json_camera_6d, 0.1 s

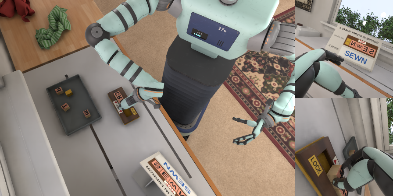R -106 30 918, -31 6 95, -84 46 -30, 13, tips 13 22 104, 13 58 105, 6 37 55. L 366 132 830, -94 1 35, 18 -85 50, 81, tips 13 10 103, 18 -89 104, 3 -89 105. Base. Camera 1673, 4 -43 -90
{"right": {"position": [-0.106, 0.030, 0.918], "rotation": [0.452, 0.887, 0.089, -0.836, 0.457, -0.304], "gripper": 0.013, "thumb": [0.013, 0.022, 0.104], "index": [0.013, 0.058, 0.105], "middle": [0.006, 0.037, 0.055]}, "left": {"position": [0.366, 0.132, 0.830], "rotation": [-0.300, -0.533, -0.791, 0.180, -0.846, 0.502], "gripper": 0.081, "thumb": [0.013, 0.010, 0.103], "index": [0.018, -0.089, 0.104], "middle": [0.003, -0.089, 0.105]}, "base": [0.000, 0.000, 0.000]}

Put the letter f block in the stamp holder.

{"right": {"position": [-0.107, 0.033, 0.924], "rotation": [0.453, 0.887, 0.087, -0.836, 0.457, -0.305], "gripper": 0.000, "thumb": [0.014, 0.032, 0.102], "index": [0.014, 0.048, 0.103], "middle": [0.006, 0.037, 0.054]}, "left": {"position": [0.366, 0.132, 0.830], "rotation": [-0.300, -0.534, -0.791, 0.180, -0.846, 0.503], "gripper": 0.081, "thumb": [0.013, 0.010, 0.103], "index": [0.018, -0.089, 0.104], "middle": [0.003, -0.089, 0.105]}, "base": [0.000, 0.000, 0.000]}
